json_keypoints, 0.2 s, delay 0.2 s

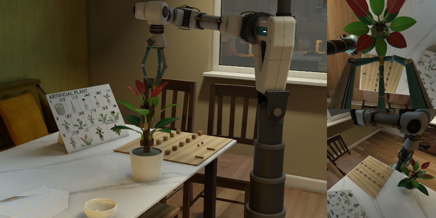R 441 -195 374, 3 1 -100, 57 -82 0, 14, tips 0 -12 199, 11 7 199, -13 8 199. Base. Camera 656 1736 698, -13 -97 -22, -99 13 1
{"arm": {"points": [437.8, -196.5, 493.5, 431.5, -180.7, 373.5, 451.0, -208.8, 373.7], "thumb": [0.0, -12.3, 198.9], "index": [11.3, 7.3, 199.4], "middle": [-12.6, 7.6, 199.3]}, "base": [0.0, 0.0, 0.000]}

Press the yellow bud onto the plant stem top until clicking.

{"arm": {"points": [471.1, -107.9, 524.0, 469.2, -97.4, 404.1, 482.1, -112.7, 404.2], "thumb": [0.0, -3.2, 195.8], "index": [-3.5, -0.9, 193.4], "middle": [1.5, -1.0, 194.0]}, "base": [0.0, 0.1, 0.000]}
